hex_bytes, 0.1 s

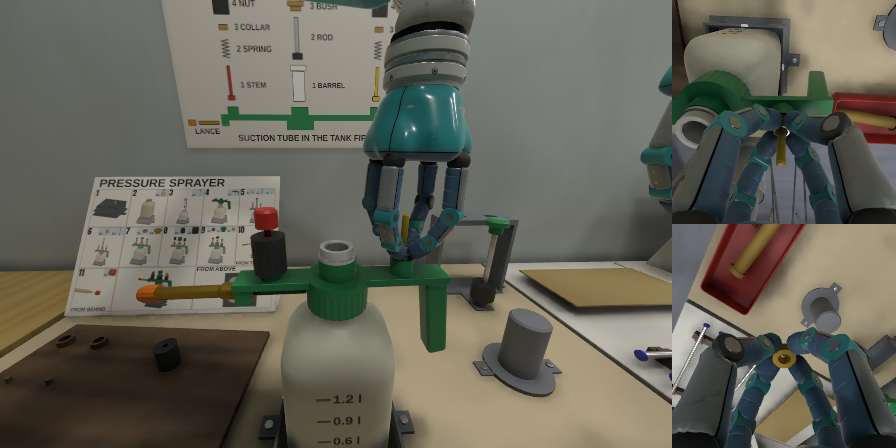R 276 36 171, 0 100 -1, 14 1 99, 12, tips 0 -12 123, 12 0 123, 0 13 123, -13 0 123. L 65 82 207, -1 100 0, 65 1 76, 9, tips 0 10 123, 12 0 123, 0 -13 123, -10 0 123. Base. Head 22 17. Camera 321, 0 30 95, 100 0 0

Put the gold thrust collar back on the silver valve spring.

800800800800800800FFF8008008008008008008008008008008008007FD8007FB800800800E568008128018138008028007ED8027EF800801800800800800800
